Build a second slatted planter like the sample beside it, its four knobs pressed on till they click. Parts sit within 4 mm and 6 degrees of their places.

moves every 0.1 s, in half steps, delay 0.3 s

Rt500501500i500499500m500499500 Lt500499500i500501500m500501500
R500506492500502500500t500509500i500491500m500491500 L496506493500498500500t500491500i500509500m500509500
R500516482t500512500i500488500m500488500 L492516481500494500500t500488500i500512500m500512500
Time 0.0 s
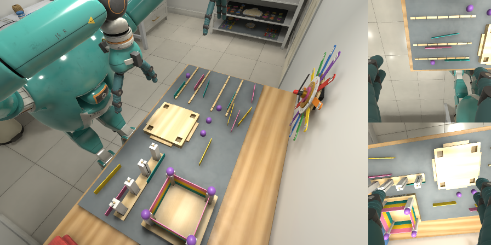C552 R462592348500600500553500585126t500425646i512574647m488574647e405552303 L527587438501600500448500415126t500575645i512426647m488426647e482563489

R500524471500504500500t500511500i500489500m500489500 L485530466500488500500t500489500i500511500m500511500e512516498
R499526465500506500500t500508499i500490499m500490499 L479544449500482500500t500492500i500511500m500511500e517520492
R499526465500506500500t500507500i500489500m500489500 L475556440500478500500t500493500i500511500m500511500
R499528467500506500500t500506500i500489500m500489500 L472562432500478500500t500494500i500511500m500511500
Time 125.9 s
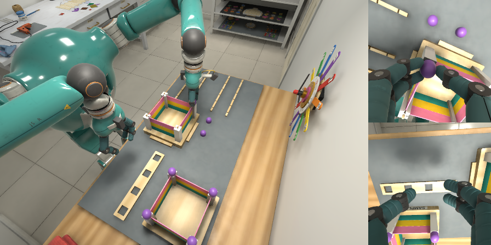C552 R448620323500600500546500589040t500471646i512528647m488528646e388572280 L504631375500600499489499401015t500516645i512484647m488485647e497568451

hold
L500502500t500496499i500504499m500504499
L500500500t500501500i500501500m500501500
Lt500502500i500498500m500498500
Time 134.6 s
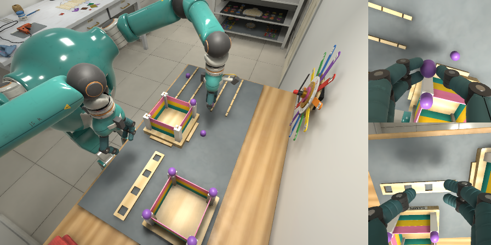C552 R448620323500600500546500589040t500471646i512528647m488528646e388572280 L520628371501600500477500403017t500517646i512483647m488484647e498571444

L429488443502538500500
L427498442500538500500e486488452
L427504443500536500500
L430514445500534500500
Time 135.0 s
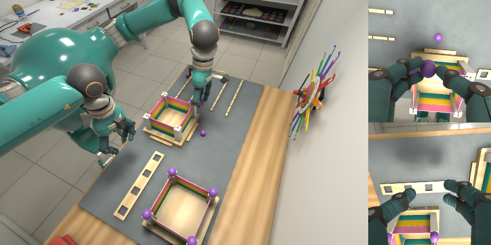C552 R448620323500600500546500589040t500471646i512528647m488528646e388572280 L508619362501600501455501411017t500517646i512483647m488484646e495567437

L437524450500532500500
L458528466500524500500
L480528484500516500500
L493518495
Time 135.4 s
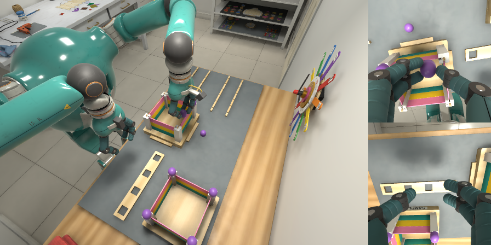C552 R448620323500600500546500589040t500471646i512528647m488528646e388572280 L492621350501600501433502426017t500517646i512483647m488484646e492565426

hold
hold
hold
L504510497498500502500t500495498i500505498m500503499
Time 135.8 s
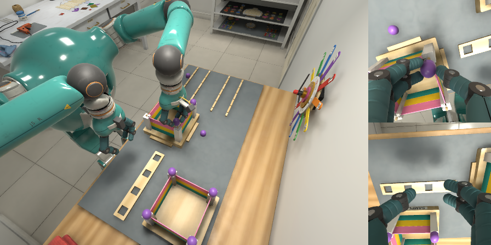C552 R448620323500600500546500589040t500471646i512528647m488528646e388572280 L488626347502600501426502433017t500517646i512483647m488484646e491568421

L505520497497500505500t500492497i500507497m500506498
L505520497t500491497i500508497
L502516498m500506498
L500514500
L500512500
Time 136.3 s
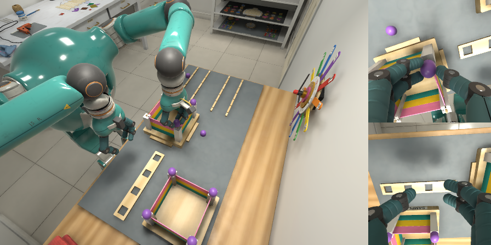C552 R448620323500600500546500589040t500471646i512528647m488528646e388572280 L488628346500600500426500433016t500517645i512484646m488485646e492569422

L500510500
L500508500
L500506500
hold
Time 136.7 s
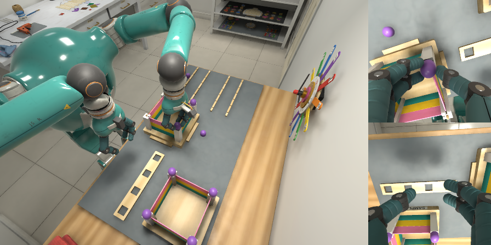C552 R448620323500600500546500589040t500471646i512528647m488528646e388572280 L489631346500600500426500433015t500516645i512484646m488485646e493571422

hold
Lt500494498i500505499m500504499
Lt500498499i500502499m500501499
L500500500t500501500i500499500m500499500
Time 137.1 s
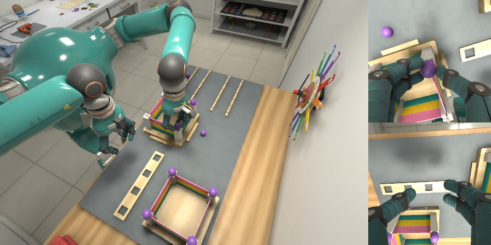C552 R448620323500600500546500589040t500471646i512528647m488528646e388572280 L488632346500600500426500433015t500516645i512484646m488485646e493571422

Lt500502500i500498500m500498500
Lt500503500i500497500m500497500
Lt500504500i500496500m500496500
Lt500504500i500496500m500496500
Li500498500
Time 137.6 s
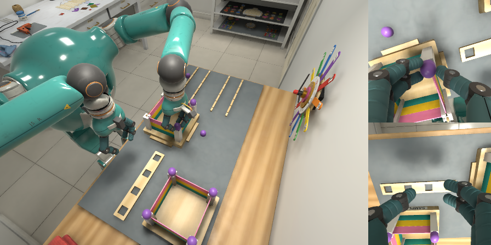C552 R448620323500600500546500589040t500471646i512528647m488528646e388572280 L488632346500600500426500433018t500518646i512482646m488484646e493571422

Lt500502500m500498500
hold
hold
hold
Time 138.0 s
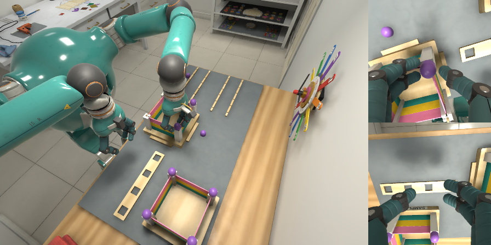C552 R448620323500600500546500589040t500471646i512528647m488528646e388572280 L488632346500600500426500433027t500523646i512478646m488479646e493571422

L500496500
L500486500
L500474500
L497472495
L490476490
L483490485
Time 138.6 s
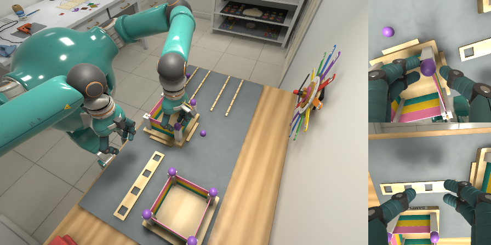C552 R448620323500600500546500589040t500471646i512528647m488528646e388572280 L488630346500600500426500433028t500523646i512478646m488479646e493571422

L482500483e491496486
L489512488e494498489
L497518496
L500524500
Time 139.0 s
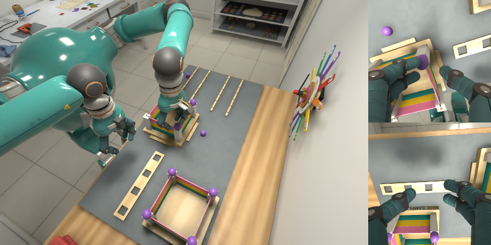C552 R448620323500600500546500589040t500471646i512528647m488528646e388572280 L486626344500600500426500433028t500523646i512478646m488479646e491569420

L500532502i500499501m500498501
L500530502
L500526502i500496503
L500510502i500495503m500494504
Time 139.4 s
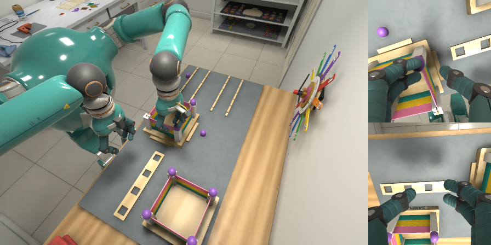C552 R448620323500600500546500589040t500471646i512528647m488528646e388572280 L485628343500600499426500433025t500523646i512481645m488481645e490569418

L501494504i500494504
L508490511i500495503m500494503
L518492517
L518502517i500501499m500501499
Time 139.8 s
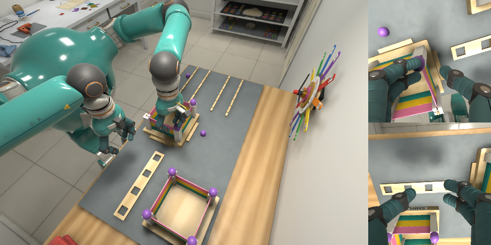C552 R448621323500600500546500589040t500471646i512528647m488528646e388572280 L485627343501600500426501433027t500523646i512479646m488479646e490569418

L513516512i500502499
L507524507m500503499
L502524502i500501499
L498516500
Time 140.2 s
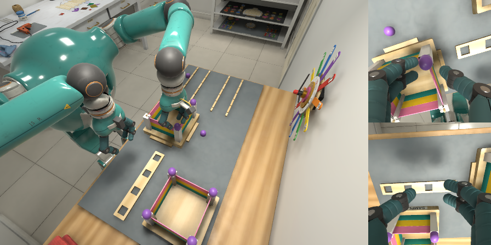C552 R448620323500600500546500589040t500471646i512528647m488528646e388572280 L488627346500600500426500433030t500523646i512476648m488476648e491569421

hold
L500500500
hold
hold
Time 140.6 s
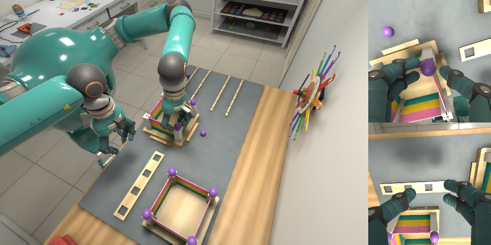C552 R448620323500600500546500589040t500471646i512528647m488528646e388572280 L488631346500600500426500433028t500523646i512478647m488478647e493571422

hold
L500504500t500495500i500505500m500506500
L500510500
Lt500495500m500506500
L500504500t500495500i500505500m500506500
Lt500495500i500505500m500506500
Lt500499499i500501499m500502499
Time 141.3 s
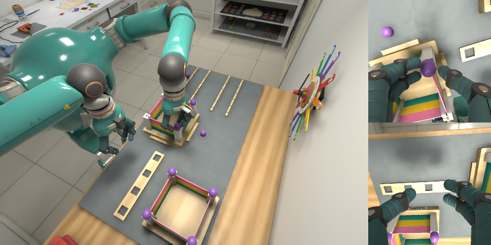C552 R448620323500600500546500589040t500471646i512528647m488528646e388572280 L488632346500600500426500433022t500520646i512481647m488482647e493571422

Lt500495498i500503499m500504498
Lt500492496i500506497m500506497
L500496500t500490496i500507497m500507497
L500492500t500493497i500505498m500505498
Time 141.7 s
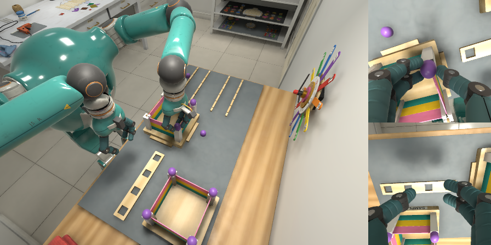C552 R448620323500600500546500589040t500471646i512528647m488528646e388572280 L488632346500600500426500433017t500518646i512483647m488485648e493571422

Lt500494498
hold
Li500506498
hold
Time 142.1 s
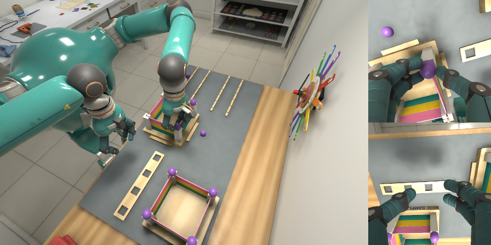C552 R448620323500600500546500589040t500471646i512528647m488528646e388572280 L489632346500600500426500433015t500517645i512483646m488486647e493571422

Lt500495499i500504499m500503499
L500504500t500498500i500501500m500501500
L500506500t500501500i500499500m500499500
L500506500t500502500i500498500m500498500
Lt500504500i500496500m500497500
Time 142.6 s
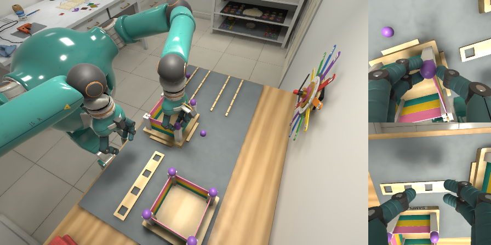C552 R448620323500600500546500589040t500471646i512528647m488528646e388572280 L489632346500600500426500433016t500517645i512482646m488485647e493571422

L500500500t500504500i500495500m500496500
L500496500t500510500i500491500m500489500
L500482500i500493500
R502500502 L501466504
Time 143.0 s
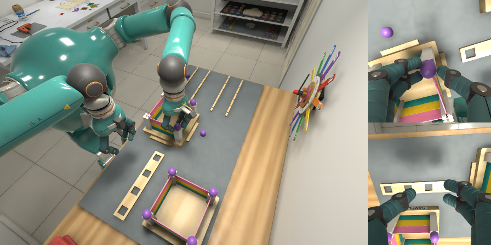C552 R448620323500600500546500589040t500471646i512528647m488528646e388572280 L489632346500600500426500433022t500520646i512480647m488483647e493572422

R516498509 L502452522500496500500
R534496517 L503450546500490500500e499466547
R555496530 L507464574500486500500
R573496538 L510484596500484500500
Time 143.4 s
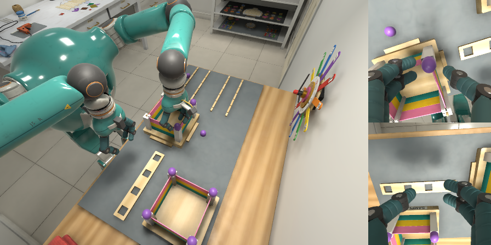C552 R449620323500600500546500589040t500471646i512528647m488528646e388572280 L489627347500600500426500433039t500528646i512472647m488473647e492570422

R585496546 L511500604500482500500
R589496547 L511508604500482500500
R591498547e577496568 L509512604502484500500e501502602
R591500547e572496573 L509514602502484500500e494504601
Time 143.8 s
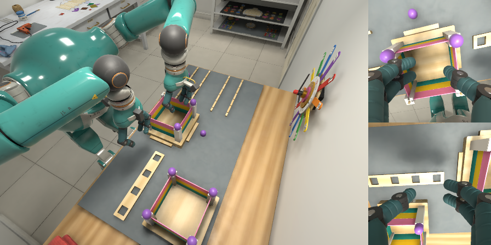C552 R462619329500600500546500589040t500471646i512528647m488528646e399571285 L490621364500600499434499425040t500529646i512472647m488472647e494565437

R592502549e571502579 L509518602500482500500e488512600
R592506549 L509522602502482500500
R591512547 L509522602502484500500
R587514545500498498500 L510522598502484500500
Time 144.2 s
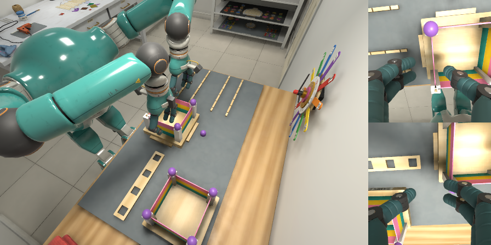C552 R482619339500600500546500589040t500471646i512528647m488528646e417571299 L493624386500600499444499417040t500529646i512472647m488472647e495566460

R578522541 L508524590500484502500
R570526535 L508522580500486500500
R559538529 L508524578502486500500
R541562522 L507528586502486500500
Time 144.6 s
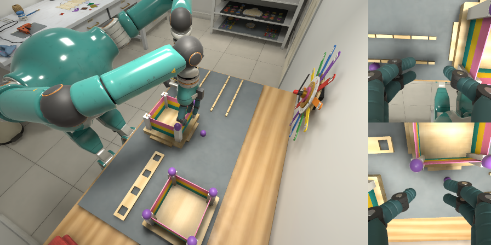C552 R501622349499600500545500589040t500471646i512528647m488528646e432575319 L495629408500600500455500411040t500529646i512472647m488472647e491571481

R525584513 L509534594502484500500
R515590503 L507538594500482500500
R510580500e505538495 L506542591500484500500
R504558499e505522495 L506548580502484500500
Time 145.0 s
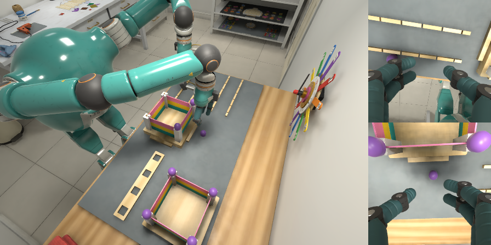C552 R512633355499600500545500589040t500471646i512528647m488528646e439583338 L497635426500600500465500406040t500529646i512472647m488472647e483577498

R502534500 L507548562502486500500e457520537
R500516500 L503544534
R500504500 L502532512500498500500
L500516502500498500500
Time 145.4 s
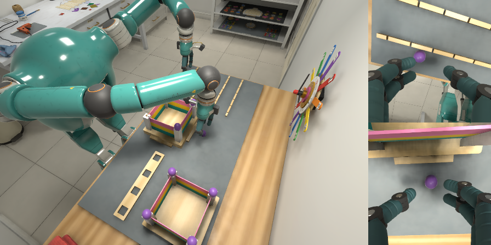C552 R513648355500600500545500589040t500471646i512528647m488528646e441591338 L499644445500600500477500403040t500529646i512472647m488472647e469582513

hold
hold
R500512500t500503500i500497500m500498500
R500524498t500505500i500495500m500495500
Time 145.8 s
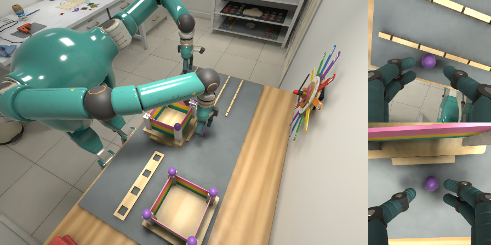C552 R514649355500600500545500589040t500471646i512528647m488528646e441592337 L500650448500600500479500402040t500529646i512472647m488472647e466584515

R500528498t500505500i500495500
R500526500t500505500i500495500m500495500
R500522502t500505500i500495500m500495500
R500516500t500505500i500495500m500495500
